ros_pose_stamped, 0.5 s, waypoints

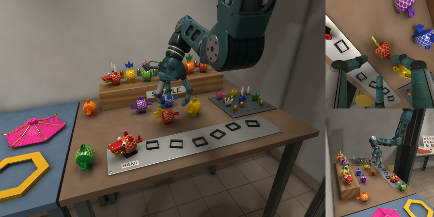R 383 -108 889, 5 -2 -100, -4 -100 2, 65, tips 0 -41 153, 35 20 153, -35 20 152. Base. Camera -40 331 1187, 65 -60 -47, -70 -72 -5
pose: {position: {x: 0.3832, y: -0.1077, z: 0.8885}, orientation: {x: 0.999, y: -0.021, z: 0.027, w: 0.011}}
gripper: {position: 0.0653}
thumb: {thumb_x: 0.0000, thumb_y: -0.0412, thumb_z: 0.1528}
index: {index_x: 0.0355, index_y: 0.0205, index_z: 0.1526}
middle: {middle_x: -0.0352, middle_y: 0.0204, middle_z: 0.1523}
base: {forward: 0.0000, left: 0.0000, turn_left: 0.000}

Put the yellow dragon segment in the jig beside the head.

pose: {position: {x: 0.3719, y: -0.2314, z: 0.8728}, orientation: {x: 0.989, y: -0.145, z: -0.001, w: 0.000}}
gripper: {position: 0.0657}
index: {index_x: 0.0366, index_y: 0.0207, index_z: 0.1525}
middle: {middle_x: -0.0355, middle_y: 0.0201, middle_z: 0.1522}
base: {forward: 0.0002, left: 0.0000, turn_left: 0.000}
